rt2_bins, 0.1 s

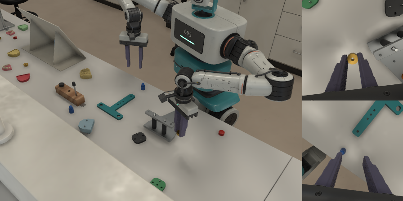R 321 -179 168, 0 0 -100, 72 -70 0, 49. L 385 274 114, 0 0 -100, -5 -100 0, 23. Base. Camera 969 930 966, -44 -65 -62, -83 55 1

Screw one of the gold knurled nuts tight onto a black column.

0 128 128 128 128 128 128 157 128 120 136 128 128 162 255 128 128 128
